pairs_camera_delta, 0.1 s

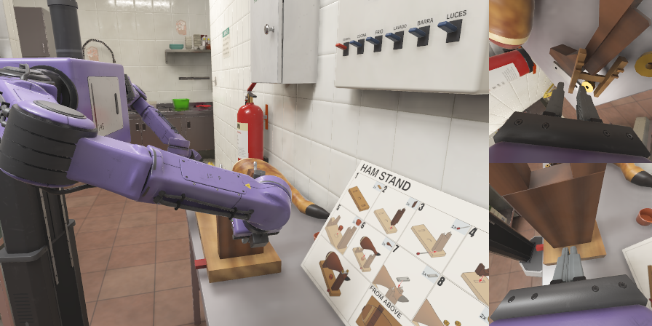R 7 166 739, -16 47 87, 97 -7 22, 3. L -199 50 1403, 25 53 81, -67 69 -25, 26. Base. Camera 469, -1 -97 -25

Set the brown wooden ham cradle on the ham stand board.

R: position x=+0 y=+0 z=+0 grip=+4 | L: position x=+3 y=+10 z=+9 rotation rx=+0.4 ry=+0.6 rz=-0.6 | base forward=+0 left=+0 turn_left=+0.0
